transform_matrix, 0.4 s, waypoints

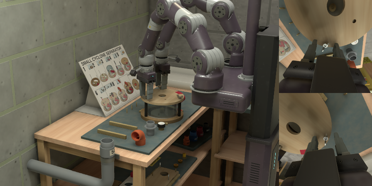R 429 -169 142, 1 0 -100, 83 -56 0, 49. L 431 -5 141, 0 -1 -100, -89 46 0, 49. Base. Camera -494 1801 876, 44 -83 -34, -88 -47 0
right matrix: 0.560 0.829 0.005 0.429 0.829 -0.560 0.001 -0.169 0.004 0.004 -1.000 0.142; gripper: 0.049
left matrix: -0.461 -0.887 0.001 0.431 -0.887 0.461 -0.005 -0.005 0.004 -0.004 -1.000 0.141; gripper: 0.049
base: 0.000 0.000 0.000

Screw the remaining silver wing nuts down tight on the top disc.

right matrix: -0.370 0.929 0.006 0.430 0.929 0.370 0.003 -0.169 0.001 0.007 -1.000 0.142
left matrix: 0.474 -0.881 -0.002 0.432 -0.881 -0.474 0.001 -0.004 -0.001 0.001 -1.000 0.142
